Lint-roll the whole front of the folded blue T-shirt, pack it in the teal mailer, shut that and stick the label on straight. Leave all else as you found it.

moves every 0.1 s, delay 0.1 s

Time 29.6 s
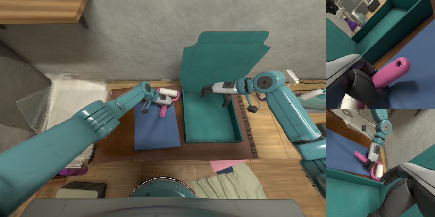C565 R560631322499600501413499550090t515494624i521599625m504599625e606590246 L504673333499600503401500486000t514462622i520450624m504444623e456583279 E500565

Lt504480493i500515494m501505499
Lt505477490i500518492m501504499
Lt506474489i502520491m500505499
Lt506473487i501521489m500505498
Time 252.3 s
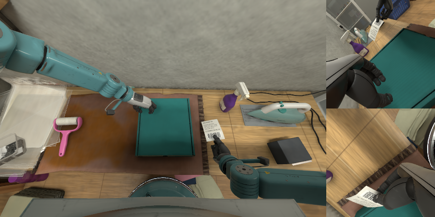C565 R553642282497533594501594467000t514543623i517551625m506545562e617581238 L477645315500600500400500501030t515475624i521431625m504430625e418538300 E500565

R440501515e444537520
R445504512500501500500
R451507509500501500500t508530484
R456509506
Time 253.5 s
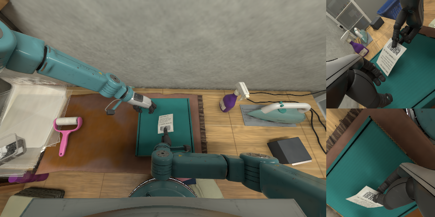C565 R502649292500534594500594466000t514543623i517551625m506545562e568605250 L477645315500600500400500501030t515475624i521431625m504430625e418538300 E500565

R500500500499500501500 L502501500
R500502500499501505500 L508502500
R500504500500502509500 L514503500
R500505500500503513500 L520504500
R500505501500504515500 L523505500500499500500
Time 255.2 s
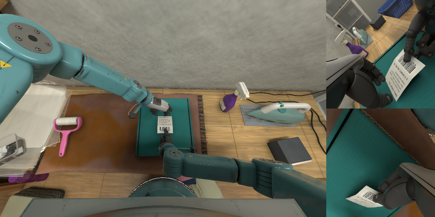C565 R502656292496534594472590466000t515543623i517551625m506545562e575604245 L498653314500600500400500500030t515475624i521431625m504430625e436547302 E500565

L509515499
R500501500 L502517500
L500517500
L500515500
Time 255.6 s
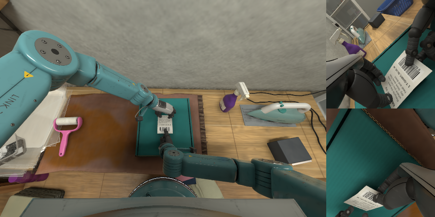C565 R501657293496534594472590466000t515543623i517551625m506545562e575604245 L501659313500600500400500500030t515475624i521431625m504430625e439554300 E500565

L500509500
hold
hold
L499502500
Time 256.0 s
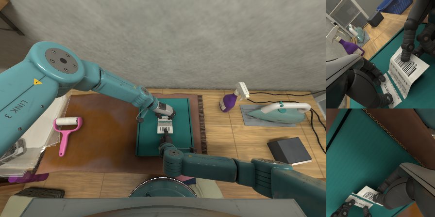C565 R502657293496534594472590466000t515543623i517551625m506545562e575604246 L501662313500600500400500500030t515475624i521431625m504430625e440556299 E500565

hold
Lt500501501m500501501
Li501500501
hold
Lt500501500m499500500
Rt505516494i503484493
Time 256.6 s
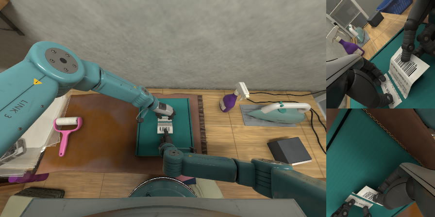C565 R502657293496534594472590466000t515543623i517551625m506545562e575604246 L502662313500600500400500500030t515475625i522431626m504431626e440556299 E500565

Rt500501500i500499500 Li499500500
Rt500499500i500501500 Li499500499
Rt500499500i500502500
Rt501499499i500502499 Lm501499500
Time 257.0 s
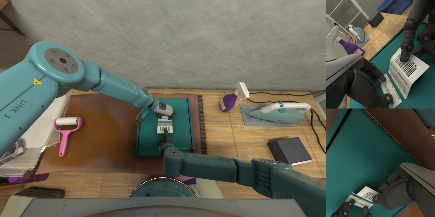C565 R502657293496534594472590466000t514541624i517552625m506545562e575604246 L502662313500600500400500500030t515476625i521431625m503431625e440556299 E500565

Rt501498500i500503500
Rt501493500i499508500m500499504
Rt501493501i499509501
Ri498509500m500499508
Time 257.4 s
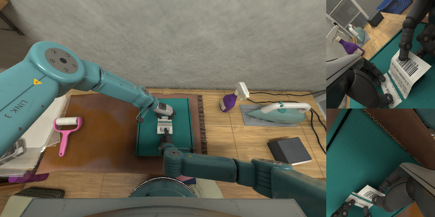C565 R502657293496534594472590466000t515537624i516557625m506544565e575605246 L501662313500600500400500500030t515476624i521431625m504431625e440556299 E500565

Ri498507500m500500505
Ri499505500m500500503
Rt500499500i499503501m500500502
Ri500501501m500500502
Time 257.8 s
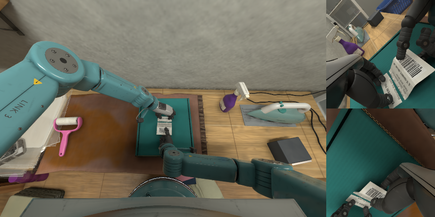C565 R502657293496534594472590466007t515533624i515565625m506544571e575604246 L501662313500600500400500500030t515476624i521431625m505431625e440556299 E500565

Ri500499501m500500502
Rm500500502
Ri500498500m500500502
Ri500497500 Lm499499501
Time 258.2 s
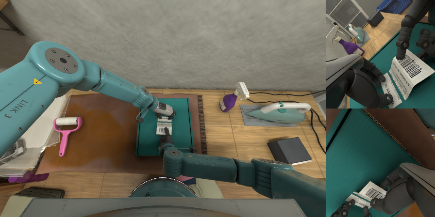C565 R501657293496534594472590466006t515533624i515564626m506544573e575605246 L501662313500600500400500500030t515476624i521431625m505431625e440556300 E500565

hold
R500500496i500497500
R500499489i500498499
R501498483i500498499 Lm500499500
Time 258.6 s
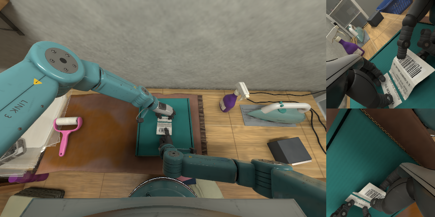C565 R501657291496534594472590466005t515533624i515562626m506544574e575605244 L502662313500600500400500500030t515476625i521431625m504431625e440556299 E500565

R503497478
R510494478
R522490482 Lt499500500
R533486486
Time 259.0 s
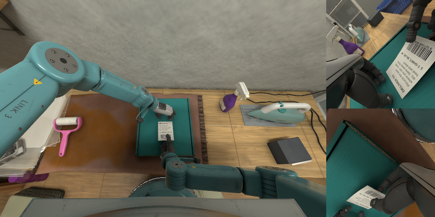C565 R506654282496534594472590466005t515533624i515561625m506544574e581604240 L501662313500600500400500500030t516476625i521431625m504430625e440556299 E500565

R540483487e540485494
R542482488
R541482490
R535485491 Lm501500500
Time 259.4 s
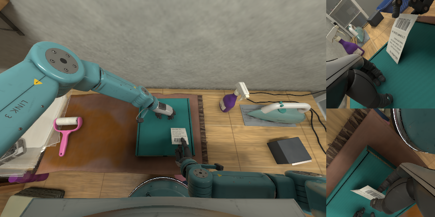C565 R524647277496534594472590466005t515533624i516561625m506544574e599597236 L501662313500600500400500500030t515476624i521431625m504430625e440556299 E500565

R526489493
R516494495
R507497498
Ri500501500
